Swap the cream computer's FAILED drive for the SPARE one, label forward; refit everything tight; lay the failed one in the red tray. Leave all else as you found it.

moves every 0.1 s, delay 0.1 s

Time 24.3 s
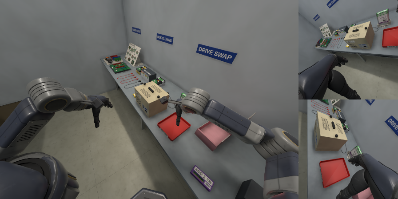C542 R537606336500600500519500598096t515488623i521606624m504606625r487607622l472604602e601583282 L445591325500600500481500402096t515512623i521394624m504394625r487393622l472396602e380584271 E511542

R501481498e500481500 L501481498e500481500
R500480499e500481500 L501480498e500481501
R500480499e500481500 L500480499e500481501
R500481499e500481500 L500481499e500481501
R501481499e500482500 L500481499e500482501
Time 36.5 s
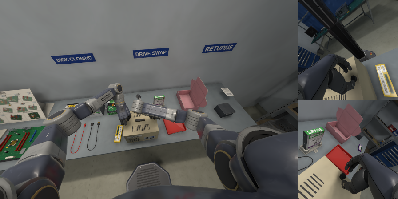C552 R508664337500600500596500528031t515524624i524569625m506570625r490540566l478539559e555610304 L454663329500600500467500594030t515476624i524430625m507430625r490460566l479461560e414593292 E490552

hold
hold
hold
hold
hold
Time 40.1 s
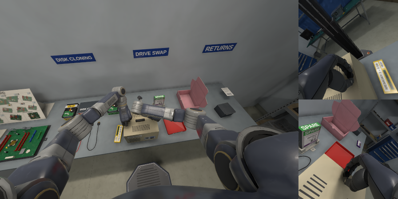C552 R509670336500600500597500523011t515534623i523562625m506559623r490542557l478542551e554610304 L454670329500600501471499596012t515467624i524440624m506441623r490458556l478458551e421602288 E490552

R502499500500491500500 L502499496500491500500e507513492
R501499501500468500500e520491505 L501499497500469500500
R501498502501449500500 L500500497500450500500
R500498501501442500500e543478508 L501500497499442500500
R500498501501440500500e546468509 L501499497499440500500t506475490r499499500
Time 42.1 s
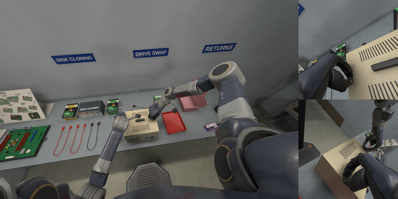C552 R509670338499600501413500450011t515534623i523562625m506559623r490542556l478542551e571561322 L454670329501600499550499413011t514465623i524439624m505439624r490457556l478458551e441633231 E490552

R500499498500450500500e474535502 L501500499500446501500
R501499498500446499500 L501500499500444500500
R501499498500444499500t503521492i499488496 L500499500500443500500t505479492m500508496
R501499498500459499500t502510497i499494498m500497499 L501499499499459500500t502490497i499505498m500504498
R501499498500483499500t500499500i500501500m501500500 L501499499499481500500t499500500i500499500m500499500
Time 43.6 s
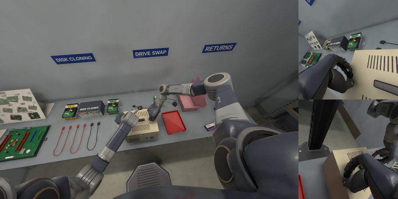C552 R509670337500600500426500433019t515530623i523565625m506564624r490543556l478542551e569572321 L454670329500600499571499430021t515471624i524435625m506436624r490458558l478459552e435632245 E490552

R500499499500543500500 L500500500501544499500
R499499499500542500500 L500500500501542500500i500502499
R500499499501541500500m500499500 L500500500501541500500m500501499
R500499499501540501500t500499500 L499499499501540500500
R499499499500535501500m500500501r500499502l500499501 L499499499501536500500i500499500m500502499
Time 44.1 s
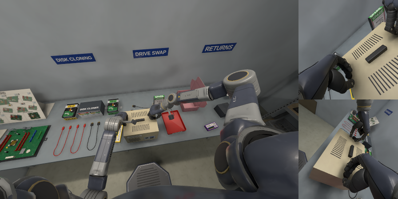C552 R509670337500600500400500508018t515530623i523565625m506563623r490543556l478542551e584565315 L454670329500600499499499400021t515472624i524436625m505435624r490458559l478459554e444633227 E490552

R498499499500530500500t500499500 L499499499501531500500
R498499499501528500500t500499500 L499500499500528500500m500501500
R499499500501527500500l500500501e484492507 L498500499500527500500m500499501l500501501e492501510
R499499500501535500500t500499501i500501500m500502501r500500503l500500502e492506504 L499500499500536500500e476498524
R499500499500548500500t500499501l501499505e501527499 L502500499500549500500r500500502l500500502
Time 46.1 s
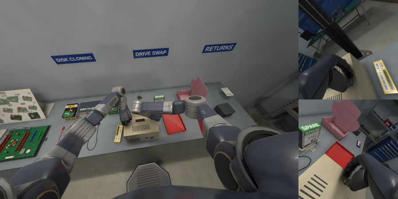C552 R508671337500600500597500526012t515534623i524562625m506561624r490540564l479539557e553598313 L454670329500600500469500595013t515468624i524439625m506441624r490460563l479461557e425606287 E490552

R501498500501446501500t502518494m500492497r500500497l501500498e530476509 L501500498500446500500t502489497i499507498m500504499
R501498500501442501500t502517494i499492497m500493497l500500498 L501500498500442500500t502487497r500500497
R501499500500441500500t502517494r500500497l500500498e535465507 L501500498500441500500t502485496i499507498r500499497l500500498
R501499500500441500500t502516494i499493498r500500497l500500498e533458507 L501500497500440500500t503483495m500505498l500500498
R501499500500441500500m499494497l500501498e538462499 L501500497500440500500i498507497r500499497l500500498
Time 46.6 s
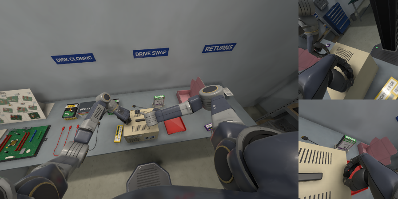C552 R508670337500600500528500596012t515533624i524561624m506560624r490540560l479539554e568585317 L454670330499600500403499523012t514468624i524441625m506441624r490459559l479460554e418619267 E490552

R501499500500441500500t502516495i499494498m499495498r500501498l500501498e541470491 L502500498500440500500l500499498
R501499500501441501500r500501498l500501498 L502500498500441500500t505484495r500499498
R500498500501441501500 L502500497500441500500i499507498
R500499500500444501500 L502500497500444500500
R500499500499448501500t501515495r499501499l500501499 L502500498500449500500r499498499l500499499
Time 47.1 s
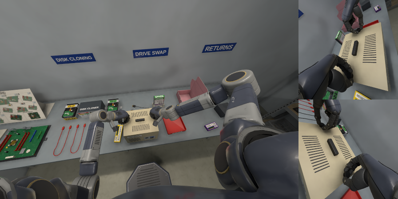C552 R508670337500600500426500567012t515534624i524561625m505560624r491541557l478541552e584566316 L453670330500600500437500422012t513468624i524440625m506440624r490458556l478459551e434633238 E490552

R500498500500452500500 L503500497500452500500
R499499500500456500500e484494508 L503500497501455500500
R499498500500459501500t500514495i498492498r500502499 L503500498501458500500
R499498500500460501500e490514504 L504500498500459501500e497501501
R498499499500459500500e491524502 L504500498499459501500t505486495m500507497e482501522
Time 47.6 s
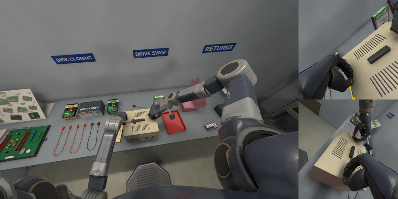C552 R509670337500600501401500487012t515534624i524562625m505561624r490542556l478542551e577558320 L454670329500600500516500401012t514467624i524440625m506440625r490457555l478458550e444633227 E490552

R499499499500459500500e489530502 L503500498499451500500e474499538
R499499500499456500500e482531502 L502500499501448501500
R499499500500452499500 L502500499500449501500t505488496i498509497
R499499499500448499500 L502500499500447500500
R499499499500444500500e447512507 L501500500500443500500
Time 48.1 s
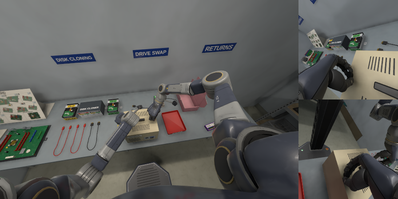C552 R509670338500600501445500416012t515534624i523562625m505561624r490543556l478542551e567571322 L454670329500600500586500449012t516466623i524439625m506440624r490457555l478458550e434631247 E490552

R499499499500450500500t500509497i499495498m500496498 L502499499499449501500t502491498i498506498m500504498
R500499499500472500500t500502500i500499500m500499500 L502499499499471501500t500497499i500501500m500501500
R500499498500491500500t500499500i500501500m500501500 L502499499500490500500t499500500i500499500m500498500
Rt500497500i500502500m500502500 Lt500502500i500497500m500497500
Rt500497500i500503500m500503500 Lt500503500i500497500m500496500
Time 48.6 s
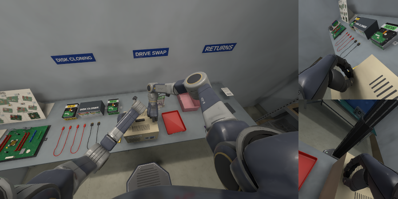C552 R508670337500600500500500400015t515532624i523563625m505562625r490543556l478542551e550574323 L455670329500600501600500506014t515468624i525437626m506439625r490457555l478458550e440626265 E490552

Rm500503500 Lt500503500i500498500
Rt500498500 Li500499500
Rt500498500r500499502l500499501
R500499498500508500500t500497500m501501500r500498506l501498505 L499500499500508500500
R500500498500530500500r500498505l500498504 L499500499500530500500
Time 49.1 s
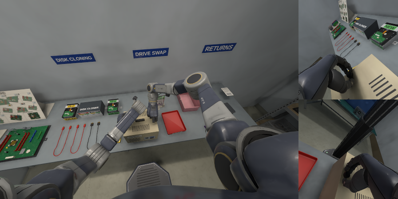C552 R508670337500600500498500400021t515529624i523566625m505565625r490542557l478541551e550574323 L455670329500600500600500504020t515470624i525435626m506435625r490457555l478458550e440626265 E490552

R501500499500549500500r500498504l501499506 L500500498500549500500
R501499498500555500500r500498504 L501500497500555499500
R501499498500553500500i500501500m500501500l501500504 L502500497500554499500
R501499499500548501500r500500502l500500502 L501500498500550500500i500499500
R500499499500544501500r500500502 L500500499501545500500
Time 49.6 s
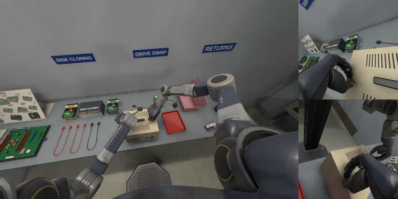C552 R509670337500600500421500439024t515527624i523566625m506566625r490539564l479539558e572573320 L454670329501600499566499425021t515470624i524435626m506435625r490457555l478458550e435632243 E490552

R499499499500542500500r500501501 L500500499501542499500
R500499499500541500500r500501501 L500500499501541500500
R500499499501541500500r500501501 L500500499501541500500m500501499
R499499499501538500500 L499499499501538500500
R499499499500530500500 L498499499501531500500
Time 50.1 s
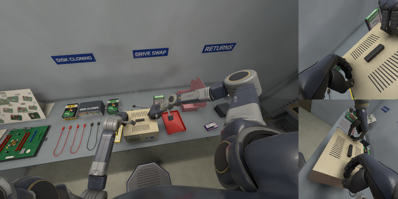C552 R508670337500600500401500513024t515527624i523567625m506567625r490540566l478539559e585565315 L454670329500600499493499400021t515471624i524434626m506435625r490457555l478458550e444633227 E490552

R499500500500523500500 L498499499501524500500m500501500
R498499500501521500500 L499500499500522500500i500499500m500500501r500501502l500501501
R499499499501521500500e485492506 L499500499500522500500t500501500m500499501r501504504l501502505e492501508
R500499499501522500500e492500503 L500500499500522500500t500502501m501498501r500501505l500502504e484500514
R499500499500533500500e496511502 L501500499500533500500i499500500r500501503l501502506
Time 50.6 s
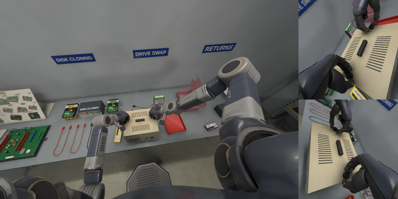C552 R509670337500600500417500556024t515527624i523567625m506567625r490540566l478539559e577556319 L454670329500600501449501414022t515471624i524433626m506435625r490459558l478460553e441633231 E490552

R499500500500547500500e507533496 L498500498500547500500r500502503
R500500499500555499500 L499500499500555500500r500502503l501501504
R501500498500558499500 L499500500500558500500r500501503
R499500499500558500500e478548498 L499500500499559500500r500500502
R499500499500559500500 L499499499499559500500r500500502
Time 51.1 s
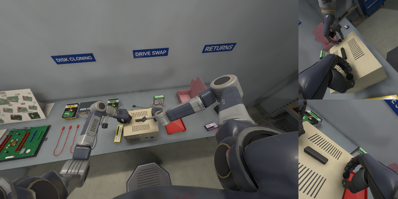C552 R508670337500600500496500600024t515527624i523567625m506567625r490540566l478539559e576573318 L454670329499600500400500490024t515473625i523433625m506434625r490461563l479461559e422627252 E490552

R499500500500559500500e464543495 L500499499500559500500r500499502
R500500499500559499500i500498500m500499500e460531497 L500499499500559499500t500498500i500502500m500502500r500499502l500500501
R500499500501559499500t500504500i500495500m500496500e461524496 L500499499500558499500t500494500i500505500m500505500
R500499500501558500500 L501499499500557500500i500505500
R500500498500541500500i500495500m500496500e478514495 L501499499500541500500t500495500i500506500m500505500
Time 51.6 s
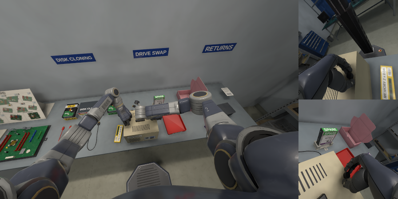C552 R508670337500600500588500547020t515529624i523564625m506565625r490540566l478539559e558593316 L454670329500600500448500585019t515470625i523436626m507437625r490460566l478461560e420610281 E490552

R501500498500517499500t500503500i500496500m500496500 L501499499500517500500t500497499i500501500m500501500
Ri500499500m500496501 Lt500492497i500503498m500503498r500500498l501499498
Rt501500500i500498499m500501500 Lt500485495i499506497m499505497r500500497
Rt501507498i499496498m500498498r500500499l501500499 Lt500483494i499507497m499506497l501500497
Rt501511497i499493498m500496497r500500497l501500497 Li499508498m499506498r500500497l501500497
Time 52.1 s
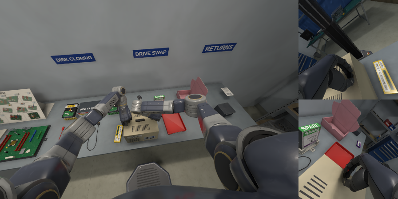C552 R508670337500600500597500523016t515531624i524561626m506562626r490540566l478539559e553597314 L454670329500600500471500596013t516467624i524439625m506440624r490460564l479460558e424605287 E490552

Rm500495498 Lm500506498r500500497
R501498498r500500497 Ll500500498
Ri499493498m500495498r500500497l500500498 L501499498r500500497l500500498
Rt501510497l500500498 Ll500500498
Rr500500497l500501498
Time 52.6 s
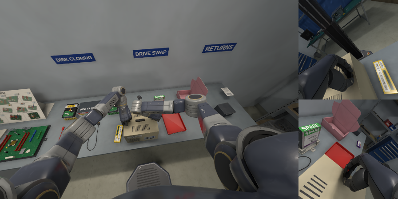C552 R508670337500600500597500523013t515532624i524560625m507561625r490540562l479539555e553597314 L454670329500600500471500596012t516467624i524439625m506440625r490460560l479461555e424605287 E490552

Lr500499498l500499498
R500498499500493500500r500500497l500501498 L501499498500493500500
R500498499500471501500 L501499498501471500500
R501498499500450501500e526480507 L501499497501451500500r499499498l500499499
R501498498501442500500r499501498l500501498 L501499497500442500500
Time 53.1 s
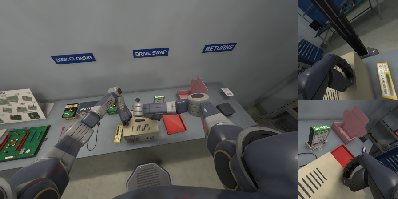C552 R508670336500600500586501551013t515532624i524560625m507561625r491540558l479541553e556595314 L454670329499600500444499583012t515467624i524439625m506440625r490459558l479460552e422607284 E490552

R501499498501442500500t501512496i498493498m499494498e532466508 L501500497500441499500e488531451
R501498499500442500500t502514496i498492498 L501500497500441500500t503483495r500498499l500499499
R501498498500442500500t502515495i498491497m499493497r500502499 L502500497500441500500
R501499498500442500500t501515495e541469493 L502500497500441500500
R501499499500441501500t500516495i499490497 L502500497500441500500
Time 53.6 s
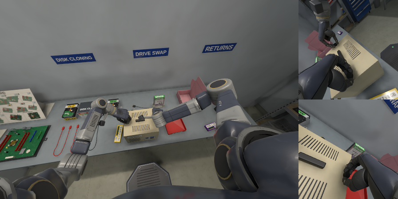C552 R509670337501600500492500600012t516533624i524560626m505560625r490542556l478542551e574578318 L454670329500600500401500486012t513467624i524441625m506440625r490457556l478458551e419624257 E490552

R501499499500441501500 L503500498500442501500
R501499499500443500500 L503500498500443501500
R500499499499448500500 L502500498500447500500t505483494
R500499500499452501500 L502500498500451500500
R500499500499455501500i497489496m501491497 L503500498500455501500
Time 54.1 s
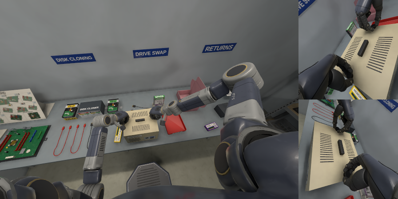C552 R509670337501600500409500541012t515534624i525560626m505561625r490543556l478542551e582560317 L454670329501600499464500407012t514467624i524440625m506440625r490457556l478458551e440633231 E490552

R499498500499458500500e485500507 L503500498500458502500
R499498500500460500500e490511504 L503500498500460501500e499501501
R499499499500460501500e493521502 L503500498500460501500t505484495i498507497m500507497
R499499499499459501500e491529502 L503500498499459501500e475499532
R499499499499458500500e482530504 L503500498499457501500
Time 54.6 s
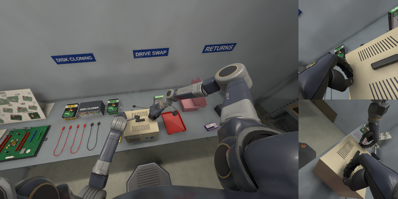C552 R509670337500600501407500462012t515534624i524560626m507561625r490543556l478542551e577562319 L454670329501600500542499409012t514466624i524439625m506439625r490457556l478458551e443633228 E490552

R499499499500454500500e470525507 L502500498500453501500
R499499499500450500500 L502500499500449502500
R499499499500446499500 L501500499499445501500
R499499499500445499500t502513496i499492497m499493497 L501499499499444501500t503487496m500506498
R499499499499462500500t501506499i500497499m500497499 L502499499499461501500t501494498i499503499m500502499
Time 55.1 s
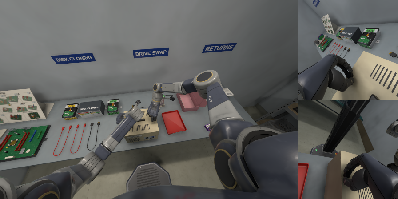C552 R509670337500600501476500403012t514533624i523559626m507561625r490543556l478542551e559572323 L454670329501600501598499482012t516467624i523439625m506440624r490457556l478458551e435629257 E490552

R499499499499485500500t501500500i500501500m500501500 Lt499500500i500499500m500499500
Rt500498500i500502500m501502500 L502499498499497500500t500502500i500498500m500498500
Rt500497500i499503500m500503500 Lt500503500i500497500m500497500
Rt500497500i500505500m500504500 Lt500503500i500497500m500497500
Rt501496500i500506500m500504500r500500503l500499503
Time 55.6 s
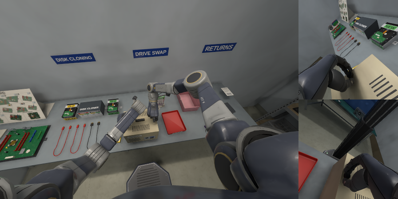C552 R509669337500600499500499400018t514530624i523562626m507564625r490543556l478542551e549573324 L455670329500600500600500506018t515469624i524435625m506436625r490457556l478458551e439625265 E490552

Rt501498500i500504500m500502500r500499504
Rr500498507l501498506 L499499499
R499499498
R500499498501502500500r500500504l500500503 L500499499500502500500t500502500r500501501l500500501
R500499498501520500500r500500502l500500502 L500500499500520500500i500501500m500499500r500502504l501502503
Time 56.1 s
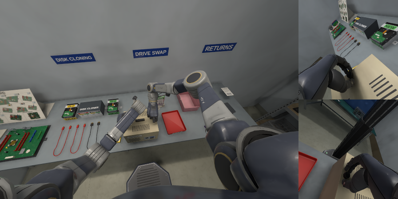C552 R509669337500600499499499400024t515527624i523567626m506567625r490541563l479539557e549573324 L455669329500600500600500505021t515470624i524434625m506435625r490457556l478458551e439625265 E490552

R500500499500543500500r500500502l500500502 L499500499500543500500i500500501l501503504
R501499499500554500500 L500500498501554500500r500500505l501502505
R501499498500555500500r500500502 L501500497501555500500t500501500r500501505l500500503
R501499498500551501500r500499501 L502500497500551500500l500500503
R500499498500546501500 L501500498500546500500i500500499r500500502
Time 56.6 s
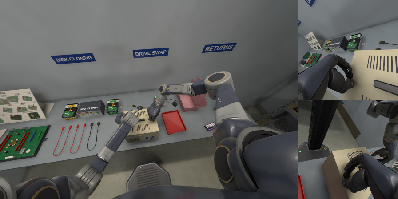C552 R509670337501600500426500433024t515527624i523567626m506567625r490541565l478540559e569571321 L454670329500600500571500430024t515472624i524434626m506434625r490459562l478460556e434632245 E490552

R499499499500543500500 L500500499501543499500r500500501
R500500499500542500500 L499500500501542499500
R500499499501541500500 L499499500501541500500
R500499499501540500500 L499499499501540500500
R499499499501536501500 L498499499501537500500r500500501l501500501
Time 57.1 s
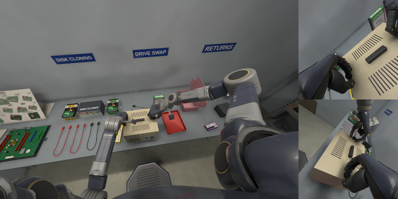C552 R509669337500600500400500508024t515527624i523567626m506567625r490540566l478540559e584564316 L454669329500600500499500400024t515473624i524434625m506434625r490460564l478461558e444633227 E490552

R498499499500532501500 L498499499501533500500
R498499500500530500500 L499500499500531500500r500500502
R498499500501532500500e481494508 L499500499500533500500l500500501
R498499501501542500500e495514502 L499500499500543500500e464494529
R500500499500552499500e502534498 L500500498500553500500
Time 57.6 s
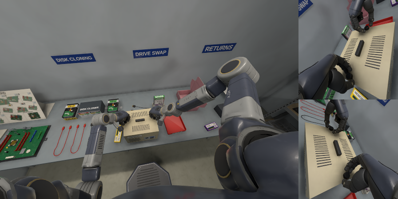C552 R508670337499600500425499567024t515527624i523567626m506567625r490540566l478540559e576556320 L454670329500600500438500421024t515473624i524434625m506434625r490460566l479461559e438633233 E490552

R502501498500557499500 L499500498500558500500
R501500499500559499500e483546500 L499499499500559499500
R499500499500559499500e472544501 L499499500500559499500
R498500500500559499500e467544498 L500499500500559500500
R499500500500559500500e466540495 L501499500500559500500
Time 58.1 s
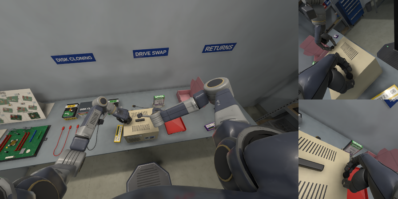C552 R508670337500600499524501597024t515527624i523567626m506567625r490540566l478540559e571577319 L454670329500600500402499519024t515473624i524434625m506434625r490460566l479461559e416622260 E490552

R500499499501559500500t500504500i500495500m500495500 L501499499500558500500t500497500i500502500m500503500
R501499499501559499500t500505500i500494500e467530492 L501499499500558500500t500496500i500503500m500504500
R501500499500555499500t500505500i500494500m500495500 L501499499500555500500t500496500m500504500
R500500499500534500500t500505500i500495500m500496500 L501498499500534500500t500496500i500503500m500504500
R500500498500511500500t501505499i500497499m500497499 Lt500501500i500503500m500504500
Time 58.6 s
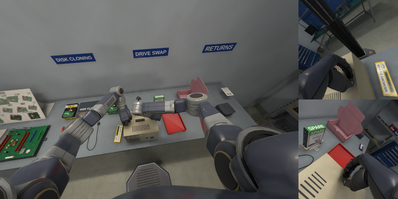C552 R508669337500600500596500526016t514531625i524562626m506562626r490540566l478540559e554595315 L454670329500600500468499595017t515470624i524436625m506438625r490460566l479461559e422605286 E490552

Rt502511496i499494497m500495497r500500497l500500498 L500499498500501500500i500504500
Rt503517494i498492496m499493496l501500497 Lt500497499i499500500m500501500
Ri498491497r500500497 Lt500491498i499502499m500502499r500500498l500500499
R501499499500496500500t502516495i498489497m499493497r500500497l501501498 L500500499500496500500t501487497i499503499m500504498r500500497l501500497
R501498500500475500500r500500497l500500498e511488506 L500500498500475500500i500505498
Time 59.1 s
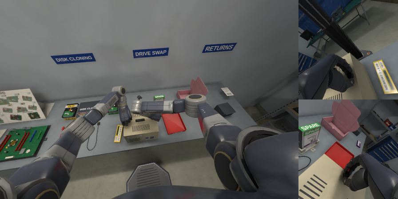C552 R508670336500600500597500524012t515533624i524562625m506560624r490540563l479540556e553597314 L454670329500600500471500596015t515468624i523438625m506440625r490460565l479461559e423604287 E490552

R501498500501453500500m500494498l500500498 L500500498500453500500t501489497i500506498m499506497r500500497
R501499499501443500500i499490497r500500497l500500498e529473509 L500500497500443500500t502488496r500500497l501500498e479526461
R501499499500441500500e532466508 L500500497500441500500t502486496i499506498m499507497l500500498
R500499499500442500500r500501497l500501498e533462506 L501500497500441500500t503484495i498507498r500500497l500500498
R500499499500442501500 L501500497500441500500t504484495r500500497l500500498
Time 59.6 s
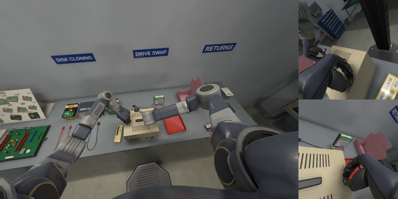C552 R509670337500600500539500592012t514533624i524561626m506559625r490540559l479540553e565585318 L454670330499600500406500535012t513468624i524439624m505441624r490460561l479461555e415615271 E490552

R501499499499442501500e542472492 L502499497501441500500l500499498
R500499499500442500500r499501499l500501499 L502500497501441500500r500499497l500499498
R500499499501441501500 L503500497500441500500t505484495l500499498
R500499499500442501500 L503499498500441500500
R500499498499447501500r500502499l500500499 L503499498500445500500
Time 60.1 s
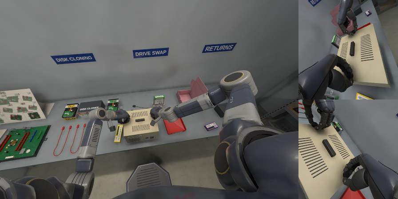C552 R509670337500600501435500576012t515533624i525561626m506560625r490541557l478542552e583567316 L453670329499600500428499431012t513467624i523439625m505441624r491459557l479459552e428631241 E490552

R499499499499451501500 L503500497500450500500r499499499l500499499
R499499499499454500500 L503500497501454500500
R499499498500457500500e486500507 L503499498501457500500
R499499498500459501500e492511503 L503500498500459500500
R499499498499460501500e492521503 L504500498500459501500
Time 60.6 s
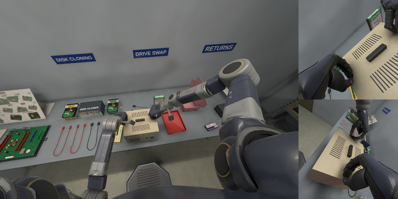C552 R509670337500600501400500496012t515534624i525561626m506560625r490543556l478542551e578558319 L454670329501600500509500400012t514467624i523439625m505441625r490458556l478458551e445633226 E490552

R499499498499459500500e491528502 L504500498500459501500
R500499498499458499500e486528502 L503500498500458500500
R500499498500455499500 L502500499500454500500
R500499498500450500500e458517510 L502500499500449501500
R500499498499446500500i497489496e453516507 L502500499500445501500
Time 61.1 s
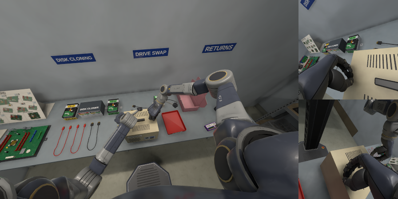C552 R509670338500600501435500424012t515533624i525561626m506560625r490543556l478542551e570569321 L454670329501600500580500439012t514467624i523438625m505441624r490458556l478458551e434632243 E490552

R501499498500443499500t503515495i497490496 L501499500499443500500t504486496r500499500
R501499498500457499500t501507498i499495499m500497499 L502499500499457500500t502493498i500504499m500503499
R501499498499481499500t501500500i501500500m500501500 L502499499500480501500t499500500i500499500m500499500r500501500
R501499498t500498500i501502500m500502500 L502499499500495500500t500501500i500498500m500498500r500501500
Rt500498500i500503500m500503500 Lt500503500i500497500m500497500
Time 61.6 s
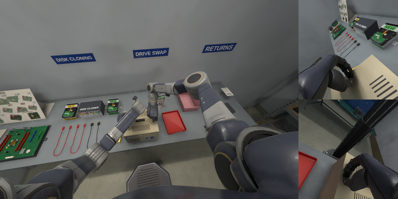C552 R509670337500600499500499400014t515532624i524562626m506561625r490543556l478542551e550574323 L455670329500600501600500506014t514468624i524437625m505440625r490458556l478458551e439625265 E490552

Rt500497500i500504500m500504500 Lt500503500i500497500m500497500
Rt500496500i500505500m500505500r500499502l500499502
Ri500503500r500499504l500499503
Rt501498500l501497504
Ri499500500r500499506l501499505
